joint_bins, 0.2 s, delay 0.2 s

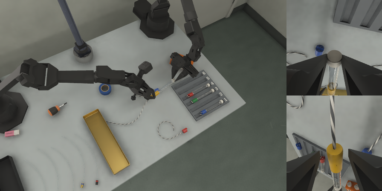R joints 59 48 50 -7 40 -39, 435 115 908, 41 53 -75, -86 -4 -50, 34. L joints 17 12 107 34 55 -89, 433 259 909, 4 -50 -87, 100 5 1, 17. Camera 738 -234 1812, -32 31 -89, 61 79 6

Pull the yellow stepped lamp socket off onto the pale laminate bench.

128 128 128 128 128 128 128 128 128 128 128 128 128 27
